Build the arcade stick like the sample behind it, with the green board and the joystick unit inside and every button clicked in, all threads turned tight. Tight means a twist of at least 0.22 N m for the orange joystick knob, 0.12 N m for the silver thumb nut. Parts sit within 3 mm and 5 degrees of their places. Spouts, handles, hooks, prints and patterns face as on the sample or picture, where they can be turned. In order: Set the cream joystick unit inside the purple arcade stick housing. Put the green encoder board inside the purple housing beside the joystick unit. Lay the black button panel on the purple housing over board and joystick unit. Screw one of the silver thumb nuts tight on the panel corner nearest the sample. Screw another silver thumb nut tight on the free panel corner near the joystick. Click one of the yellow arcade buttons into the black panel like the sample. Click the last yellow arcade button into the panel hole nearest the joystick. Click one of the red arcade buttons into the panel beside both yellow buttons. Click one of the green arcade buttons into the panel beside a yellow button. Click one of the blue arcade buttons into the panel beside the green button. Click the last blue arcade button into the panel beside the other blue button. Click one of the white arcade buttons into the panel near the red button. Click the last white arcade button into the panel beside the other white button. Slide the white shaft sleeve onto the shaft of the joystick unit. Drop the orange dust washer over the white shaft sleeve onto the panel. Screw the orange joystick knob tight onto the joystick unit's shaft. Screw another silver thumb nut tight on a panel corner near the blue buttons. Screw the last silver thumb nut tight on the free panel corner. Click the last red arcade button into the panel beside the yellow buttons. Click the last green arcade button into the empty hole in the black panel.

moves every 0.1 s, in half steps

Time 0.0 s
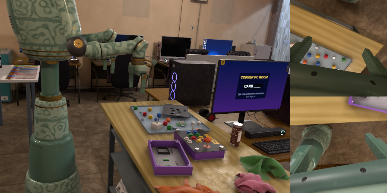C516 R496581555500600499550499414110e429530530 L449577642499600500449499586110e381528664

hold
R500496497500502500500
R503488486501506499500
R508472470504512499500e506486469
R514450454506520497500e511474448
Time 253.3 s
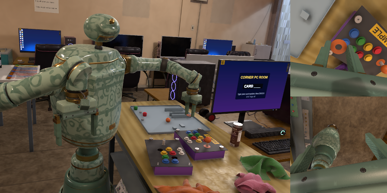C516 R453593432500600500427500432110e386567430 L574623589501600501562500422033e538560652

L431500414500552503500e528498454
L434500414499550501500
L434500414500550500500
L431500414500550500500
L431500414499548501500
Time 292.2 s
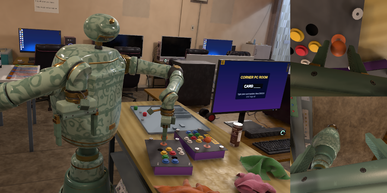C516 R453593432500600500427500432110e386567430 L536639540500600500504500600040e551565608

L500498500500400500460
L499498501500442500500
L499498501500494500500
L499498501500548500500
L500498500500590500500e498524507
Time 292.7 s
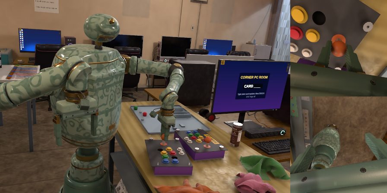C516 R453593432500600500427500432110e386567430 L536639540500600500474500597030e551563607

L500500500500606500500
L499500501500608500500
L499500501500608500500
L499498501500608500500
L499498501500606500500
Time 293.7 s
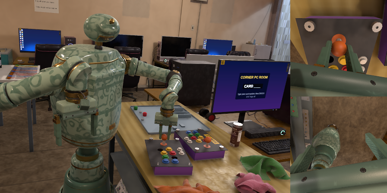C516 R453593432500600500427500432110e386567430 L536639540500600500598500479030e549574610

hold
L500498500
hold
hold
L499498501500518500500
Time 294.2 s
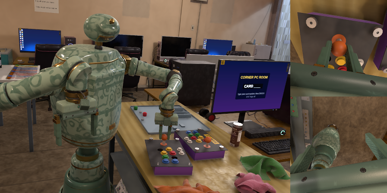C516 R453593432500600500427500432110e386567430 L536639540500600500600500500030e550572610

L499498501500536500500
L499498501500528500500
hold
hold
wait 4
L497496500
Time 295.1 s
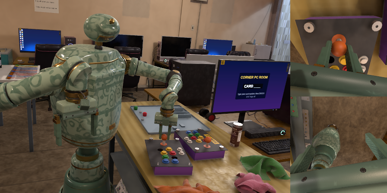C516 R453593432500600500427500432110e386567430 L536639540500600500599500486030e549573610

hold
hold
L499498501500502500512
hold
hold
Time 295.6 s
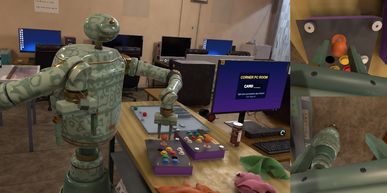C516 R453593432500600500427500432110e386567430 L536638540500600500599500485042e550573610

hold
L500486500
L500466500500498500500
L499444501
L499424501500498500500
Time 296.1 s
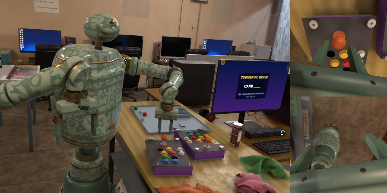C516 R453593432500600500427500432110e386567430 L536629540500600500599500486042e550568610

L504414513500500500500
L509418533
L516436560501506501500e496466562
L524458583501508501500
L529474597500510500500
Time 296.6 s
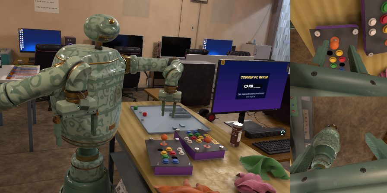C516 R453593432500600500427500432110e386567430 L540612554500600499598500482042e550556624

L529482600500512500500
L529486600501512501500
L530488601503512500500
L530488601503512500500
L530488601500514500500
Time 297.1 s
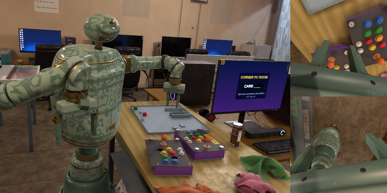C516 R453593432500600500427500432110e386567430 L548607582500600499595500470042e538556651

L529488602500514500500
L530488601503512500500
L530488601503512500500
L530486601501512499500
L528488598501510499500
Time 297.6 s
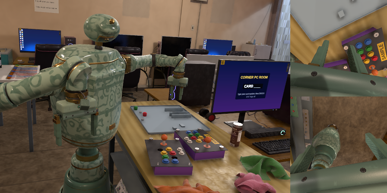C516 R453593432500600500427500432110e386567430 L556604607500600499592499460042e521557670

L528488593501510501500
L524490577501508501500
L516492554501504499500
L508496531501502499500
hold
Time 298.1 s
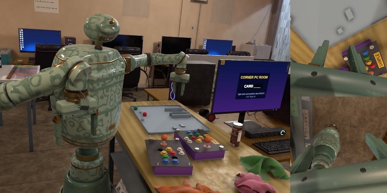C516 R453593432500600500427500432110e386567430 L561602626500600499589500454042e511557677

L501500501
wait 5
L499500499
hold
L500500500
hold
hold
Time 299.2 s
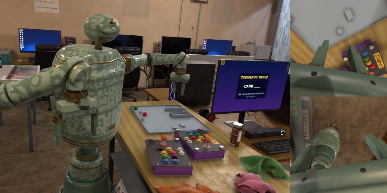C516 R453593432500600500427500432110e386567430 L561602625500600500589500454042e511557677

B499494500
B498485500
B497475500
B497467499
B496460499
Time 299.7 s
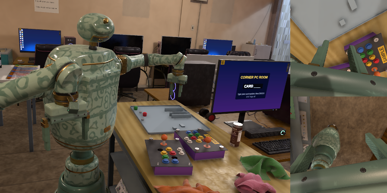C516 R447593421500600500427500432110e381567421 L555602614500600500589500454042e506557668

B495457499
B495456499
B495459499
B496463500
B497470500
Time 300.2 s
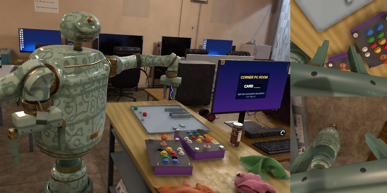C516 R435594401500600500427500432110e369567401 L543602594500600500589500454042e494557648

B498479500
B499489499
hold
hold
hold
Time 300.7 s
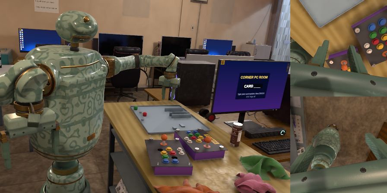C516 R433593398500600500426500432110e366567396 L541602591500600500589500454042e492557642

hold
L496500501500498500487
L491506520500492500500
L486514541500486500500
L477522563500476500500
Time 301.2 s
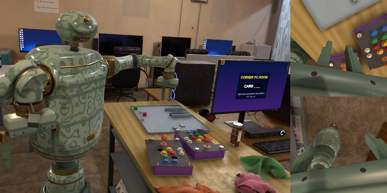C516 R433593398500600500427500432110e366567396 L539604597500600500592500461029e488557645

L467528579500466500500
L464532587500460500500
L466532588500456500500
L466532588500454500500e420504518
L464534590501452501500e426506513
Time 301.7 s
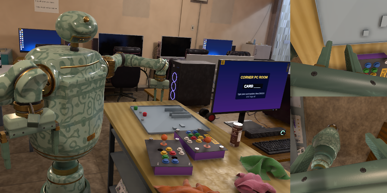C516 R433593398500600500426500432110e366567396 L530612619500600499600500497029e466557652

L464532590501452501500e431504508
L464532590500452500500e438502504
L466532588500452500500e443502502
L464534590501450501500e455504499
L464534590501450501500e459506498
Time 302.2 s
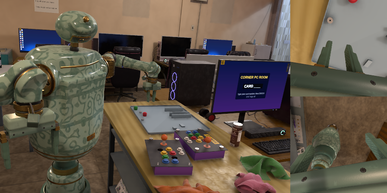C516 R433593398500600500426500432110e366567396 L519623646499600499588501547029e449558653

L466532588503454500500e465506498
L466532588501454499500e469506497
L466534588500454500500e475510497
L467536587501458501500e487516498
L470540584503460500500
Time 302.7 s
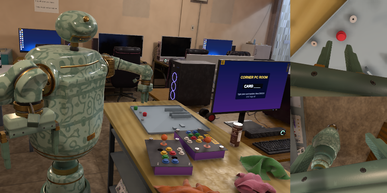C516 R433593398500600500427500432110e366567396 L509633671499600500560501580029e442561652

L472548574501466499500
L476552562501474499500
L488546537501486501500
L497536514
L500518503501500499500e503516500
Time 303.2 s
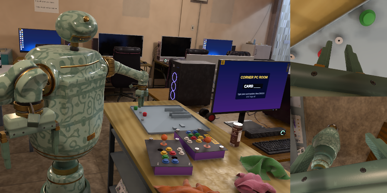C516 R433593398500600500426500432110e366567396 L504645682499600500546501589029e444565652

L501504499
hold
hold
hold
hold
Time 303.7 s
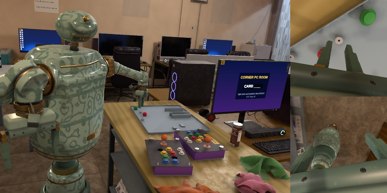C516 R433593398500600500427500432110e366567396 L504645682500600500546500589029e443567652

L500514500
L500530500
L500536500
L501534501
L500528500
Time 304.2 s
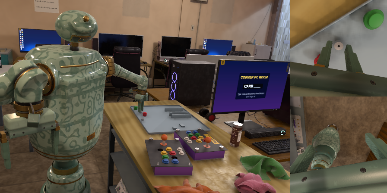C516 R433593398500600500427500432110e366567396 L504653682500600500546500589029e445570652

L500522500
L500512500
L500504500
hold
L500498500500500500471
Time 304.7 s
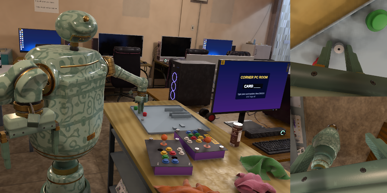C516 R433593398500600500427500432110e366567396 L504656682500600500546500589029e446571651

hold
hold
hold
hold
hold
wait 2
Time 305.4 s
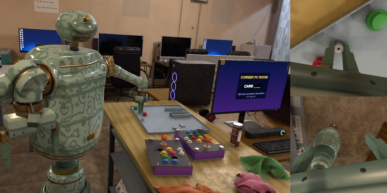C516 R433593398500600500427500432110e366567396 L504656682500600500546500589018e446571651

L499474499e490494501
L500446497e482480504
L500420492e480462502
L505404482e484454504
L515410458499496501500e487454501
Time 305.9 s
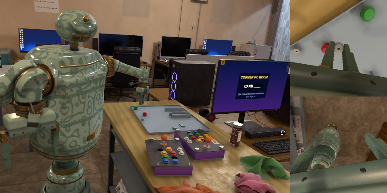C516 R433593398500600500427500432110e366567396 L505637679500600501545499589018e442563652

L526426431499492501500e499458501
L533448410499488501500e507464502
L538470400499486501500e516472502
L538486395499484501500e528480503
L538494392497484500500e538486502
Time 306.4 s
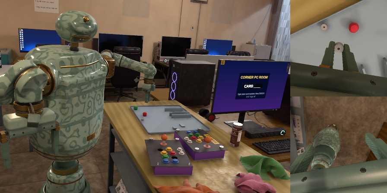C516 R433593398500600500427500432110e366567396 L515626653499600501534499594018e445555652

L536498390499484499500e541488502
L533500390500482500500e551492501
L532498392499480501500e561496500
L531500393497482500500
L528500393499482499500
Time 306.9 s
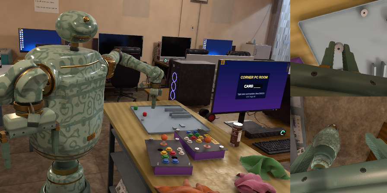C516 R433593398500600500427500432110e366567396 L525627624500600501517499599018e460553652

L525500393500480500500
L522500390499480501500
L521500392497480500500
L518498391499480499500
L514498390500480500500
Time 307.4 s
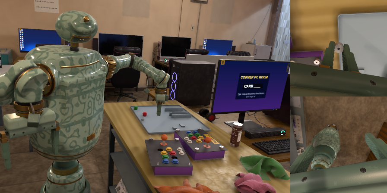C516 R433593398500600500427500432110e366567396 L531627593500600501498499600018e483556647

L511500390500480500500
L509498388499480499500
L505498390499480499500e583524440
L502498390500480500500e582518432
L501498388500480500500
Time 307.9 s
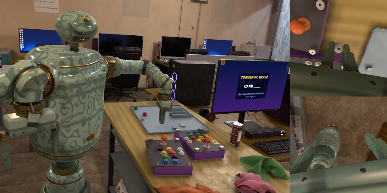C516 R433593398500600500427500432110e366567396 L533627562500600501479499598018e507563631

L498500388497480500500
L495500391497480500500
L492498391499480499500
L491498389499482499500
L488498389500482500500
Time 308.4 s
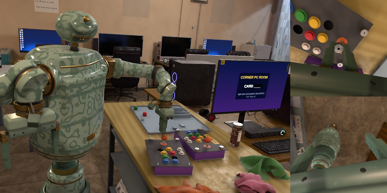C516 R433593398500600500427500432110e366567396 L532627531500600501461499592018e525566605

L487498391499482501500
L485500392497484500500
L485502392499484499500
L485508392499484499500
L485518398497488500500
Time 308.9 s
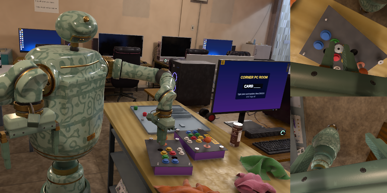C516 R433593398500600500427500432110e366567396 L528628500500600501448499585018e531566574

L486528411497492500500
L491534445
L496536479
L500522497
L501508501
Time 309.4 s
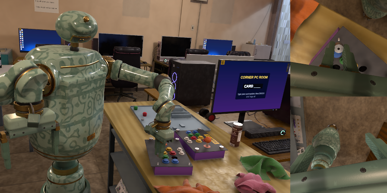C516 R433593398500600500427500432110e366567396 L526635490500600500446500584018e529571561

hold
hold
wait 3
L500498503
hold
hold
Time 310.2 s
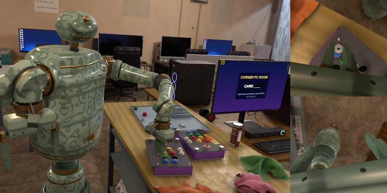C516 R433593398500600500427500432110e366567396 L526635490500600500446500584018e529571562

hold
L500516500
L499532499
L497534500e494528497
L499526501e494524500
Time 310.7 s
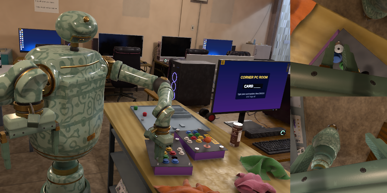C516 R433593398500600500427500432110e366567396 L526642490500600500446500584018e528575561

L501520501
L500516500
hold
hold
L500500500500546500500
